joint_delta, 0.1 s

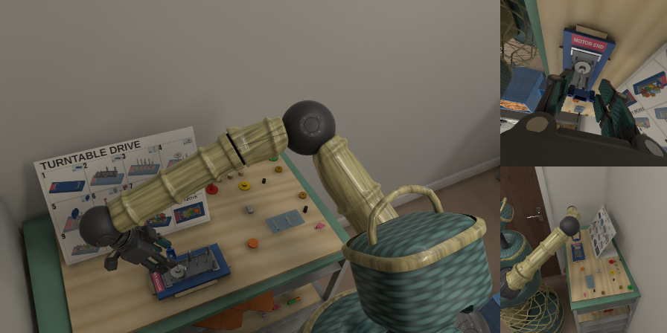R joints 125 -16 72 90 -55 -98 2, 508 280 131, 5 -52 -85, 100 2 5, 48. Torso joints 482. Camera -80 359 1059, 63 -32 -71, -37 -92 8

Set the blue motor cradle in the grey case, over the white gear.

R469465478472502484476495
